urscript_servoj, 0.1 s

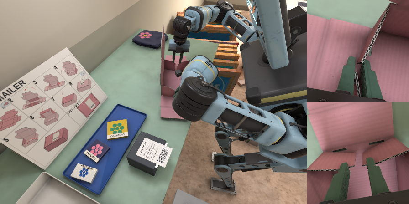R joints 144 47 -99 106 -77 89 -42, 517 -230 77, 2 2 -100, -98 -17 -2, 28. L joints 146 8 -106 115 75 -83 118, 477 0 30, 50 9 -86, 17 -98 0, 11. Torso joints 264. Base. Camera 423 593 641, 19 -63 -75, -96 -27 -2
servoj([2.5158, 0.8266, -1.7362, 1.8463, -1.3514, 1.5579, -0.7417]) # right
rq_move(189) # right
servoj([2.5455, 0.1483, -1.8567, 2.0105, 1.3090, -1.4522, 2.0608]) # left
rq_move(230) # left
set_torso([0.264])
set_base([0.000, 0.000, 0.0000])

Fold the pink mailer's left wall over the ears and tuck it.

servoj([2.5054, 0.8260, -1.7444, 1.8410, -1.3506, 1.5626, -0.7544]) # right
rq_move(166) # right
servoj([2.5280, 0.1518, -1.8827, 2.0323, 1.2668, -1.4302, 2.0731]) # left
rq_move(238) # left
set_base([0.000, 0.000, -0.0002])
